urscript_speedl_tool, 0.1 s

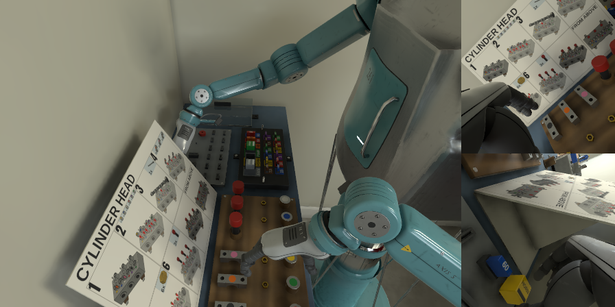R -182 589 661, -46 88 7, -15 0 -99, 23, tips 15 20 124, 15 73 125, 7 44 74. L 90 500 266, 3 100 0, 100 -3 -8, 96, tips 15 12 123, 21 -106 124, 4 -106 125. Base. Camera 647, 0 64 77, 100 0 0

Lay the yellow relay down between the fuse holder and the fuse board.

speedl(in_tool([0.023, 0.001, 0.048, 0.00, 0.00, 0.00]), a=5) # right
rq_move(194) # right
set_thumb([0.000, 0.000, 0.000]) # right
set_index([0.000, 0.000, 0.000]) # right
set_middle([0.000, 0.000, 0.000]) # right
speedl(in_tool([0.000, 0.000, 0.000, 0.00, 0.00, 0.00]), a=5) # left
rq_move(0) # left
set_thumb([0.000, 0.000, 0.000]) # left
set_index([0.000, 0.000, 0.000]) # left
set_middle([0.000, 0.000, 0.000]) # left
set_base([0.000, 0.000, 0.00])
